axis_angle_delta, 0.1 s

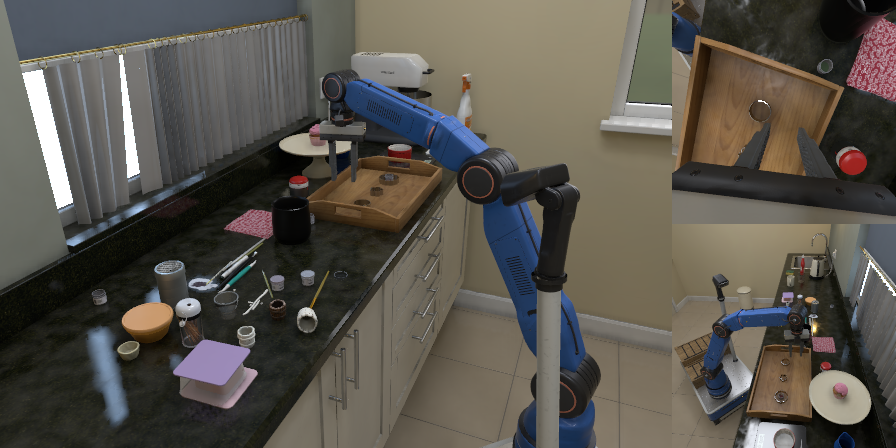R 888 302 100, 0 -1 -100, 57 82 -1, 50. Camera -577 849 666, 86 -30 -42, -34 -94 -2

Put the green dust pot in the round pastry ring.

position: -2.6 4.6 0.0; rotation: 0.09 0.12 -0.99 3.6; gripper: 5.3
